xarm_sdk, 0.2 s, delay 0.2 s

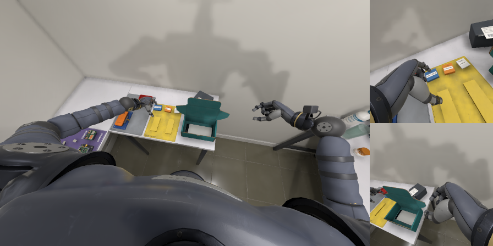R 471 -239 289, -2 71 -71, 100 3 0, 18, tips 15 24 124, 16 70 125, 6 44 75, -10 40 66, -22 39 60. L 519 311 86, 2 -31 -95, -100 -9 1, 56, tips 15 2 124, 15 -95 125, 6 -44 74, -10 -40 66, -22 -39 59. Base. Head 12 62. Camera 112 14 767, 45 10 -89, 21 -98 0
right.set_servo_cartesian([471.5, -238.6, 289.1, 179.7, -45.1, 92.0])
right.set_gripper_position(156)
right.move_thumb(15.1, 24.0, 124.0)
right.move_index(15.7, 69.8, 124.9)
right.move_middle(6.1, 43.7, 74.6)
right.move_ring(-10.1, 40.1, 65.6)
right.move_little(-21.5, 39.2, 60.0)
left.set_servo_cartesian([519.0, 310.8, 86.1, 179.7, -18.1, -84.5])
left.set_gripper_position(497)
left.move_thumb(14.9, 1.8, 124.5)
left.move_index(15.1, -95.1, 125.5)
left.move_middle(6.1, -43.5, 74.4)
left.move_ring(-9.9, -40.3, 65.8)
left.move_little(-21.5, -39.2, 59.4)
base.move(0.0, 0.0, 0.0)
head.move(12.3, 62.4)

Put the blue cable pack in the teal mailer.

right.set_servo_cartesian([471.5, -239.0, 288.9, 179.7, -45.1, 92.0])
right.set_gripper_position(155)
right.move_thumb(15.2, 23.7, 124.0)
right.move_index(15.5, 69.9, 124.9)
right.move_middle(6.0, 43.8, 74.1)
right.move_ring(-10.1, 40.2, 65.4)
right.move_little(-20.8, 39.3, 59.6)
left.set_servo_cartesian([570.7, 322.5, 71.6, 179.7, -17.0, -84.1])
left.set_gripper_position(496)
left.move_thumb(14.9, 2.0, 124.4)
left.move_index(15.1, -95.1, 125.0)
left.move_middle(6.1, -43.7, 73.9)
left.move_ring(-9.9, -40.3, 65.9)
left.move_little(-21.4, -39.2, 59.5)
